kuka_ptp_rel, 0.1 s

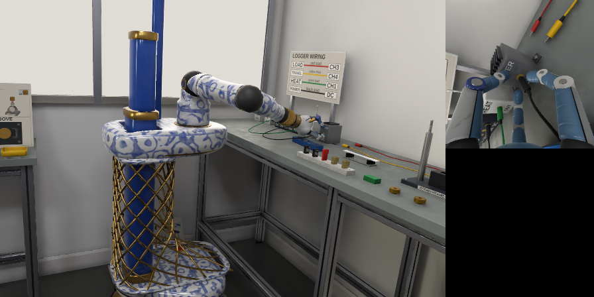R joints 84 91 73 123 3 -38 88, 626 -154 900, 94 1 -33, -33 0 -94, 34, tips 0 -27 148, 22 9 143, -22 9 144. Torso joints 525. Base. Camera -533 -1438 1190, 45 86 -23, 89 -44 7

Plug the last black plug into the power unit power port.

PTP_REL {A1 0.87, A2 0.38, A3 -0.27, A4 0.87, A5 -0.65, A6 -0.16, A7 -0.08}
GRIP(25.8)
SET_thumb({thumb_x 0.0, thumb_y 5.6, thumb_z 0.5})
SET_index({index_x -4.4, index_y -2.6, index_z 0.3})
SET_middle({middle_x 3.9, middle_y -2.6, middle_z 0.3})
